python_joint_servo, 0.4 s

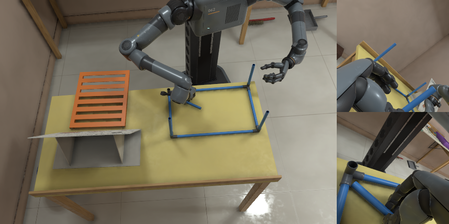R joints 12 71 -19 119 107 -98 -96, 375 -285 797, 2 0 -100, -73 68 -1, 7, tips 17 29 124, 24 54 124, 6 52 124, -13 40 62. L joints -12 57 -7 123 141 -39 3, 421 116 903, -24 -97 1, -97 24 -1, 39, tips 17 -19 123, 26 -75 125, 6 -75 125, -13 -40 66. Torso joints 568. Base. Camera 1136 -540 2051, -50 10 -86, 30 95 -6
right.servo_j([0.211, 1.235, -0.324, 2.081, 1.869, -1.711, -1.682])
right.gripper.move(0.007)
right.move_thumb(0.017, 0.029, 0.124)
right.move_index(0.024, 0.054, 0.124)
right.move_middle(0.006, 0.052, 0.124)
right.move_ring(-0.013, 0.040, 0.062)
left.servo_j([-0.205, 0.994, -0.123, 2.146, 2.462, -0.688, 0.045])
left.gripper.move(0.039)
left.move_thumb(0.017, -0.019, 0.123)
left.move_index(0.026, -0.075, 0.125)
left.move_middle(0.006, -0.075, 0.125)
left.move_ring(-0.013, -0.040, 0.066)
torso.move(0.568)
base.move(0.000, 0.000, 0.000)

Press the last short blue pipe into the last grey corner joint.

right.servo_j([0.210, 1.236, -0.318, 2.081, 1.889, -1.717, -1.680])
right.gripper.move(0.000)
right.move_thumb(0.019, 0.054, 0.117)
right.move_index(0.023, 0.046, 0.121)
right.move_middle(0.006, 0.044, 0.120)
right.move_ring(-0.013, 0.041, 0.058)
left.servo_j([-0.205, 0.995, -0.122, 2.148, 2.462, -0.688, 0.046])
left.gripper.move(0.040)
left.move_thumb(0.017, -0.019, 0.124)
